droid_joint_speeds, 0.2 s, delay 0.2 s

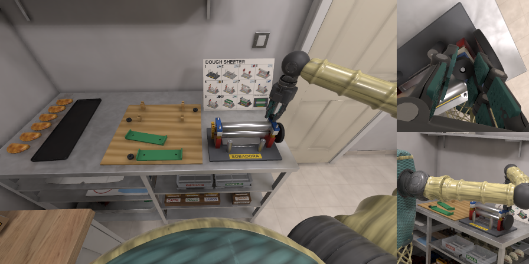R joints 146 87 40 118 -85 -95 97, 555 -535 1027, 0 0 -100, -92 -38 0, 25. Torso joints 641. Base. Head -19 45. Camera 127 -28 1492, 66 -23 -71, -32 -95 0

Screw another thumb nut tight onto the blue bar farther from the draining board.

[0.00, 0.00, 0.00, 0.00, 0.00, 0.00, 0.00, 0.66, 0.000, 0.000, 0.000, 0.00, 0.00, 0.00]
